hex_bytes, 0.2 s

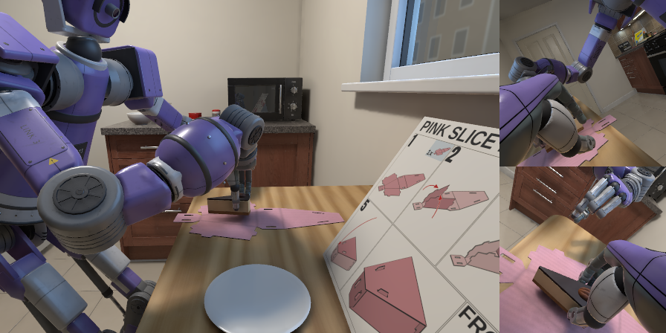R -34 262 648, 0 100 1, -1 -1 100, 29, tips 15 21 124, 21 63 126, 4 67 125, -12 72 121. L -107 234 783, -27 80 -54, 14 59 80, 11, tips 15 -28 125, 15 -65 125, 6 -44 74, -10 -40 66. Base. Camera 310, 0 26 96, 100 1 0

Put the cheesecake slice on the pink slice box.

805801861800800800D94800800800800800800800800800800800800800800800800800800E11800800800800800800800800800800800800800800800
